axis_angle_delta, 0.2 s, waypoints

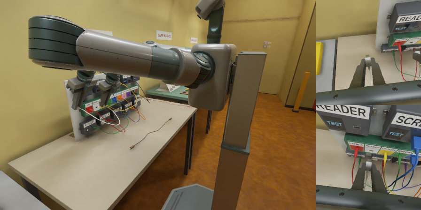R 627 191 223, 49 -1 -87, 1 -100 1, 17. L 609 376 275, 50 3 -87, 6 -100 0, 17. Base. Camera -108 846 564, 45 -82 -35, -88 -48 1

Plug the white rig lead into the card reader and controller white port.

right position: 2.5 -0.2 -2.4; rotation: 0.64 -0.76 0.08 0.5; gripper: 0.0
left position: 0.7 0.2 0.5; rotation: 0.15 0.02 -0.99 2.7; gripper: 0.0
base: 0.0 0.0 0.0
